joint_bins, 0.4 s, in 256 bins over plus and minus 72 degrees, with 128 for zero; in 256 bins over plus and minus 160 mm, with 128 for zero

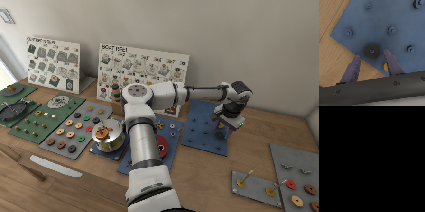R joints -37 94 96 100 -93 -84 -27, 744 -111 45, 0 0 -100, 58 82 0, 50. Torso joints 644. Base. Head 18 43. Camera 249 26 601, 70 23 -68, 31 -95 0

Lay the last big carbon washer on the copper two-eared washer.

128 126 130 128 131 130 128 116 128 128 128 128 128 128
